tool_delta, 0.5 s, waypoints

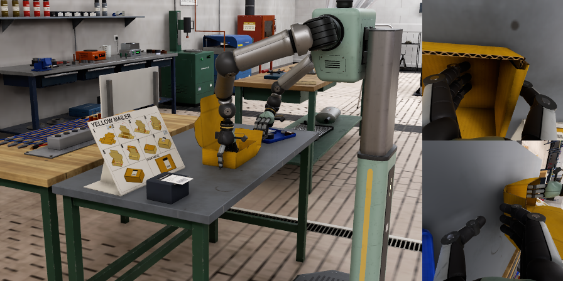R 251 601 2509, -36 62 -70, -29 -79 -54, 25, tips 0 -22 144, 23 21 146, 0 21 146, -23 21 146. L 65 640 2174, -2 100 0, -45 -1 -89, 78, tips 0 49 145, 23 -48 146, 0 -47 147, -23 -48 147. Base. Camera 661, 0 24 97, 100 0 0

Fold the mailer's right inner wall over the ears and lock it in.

R499501501500499501505t500497501i500503500m500502500r500503500 L501501507497499499501t500500500i500498501m500500500r500500500 B500500500
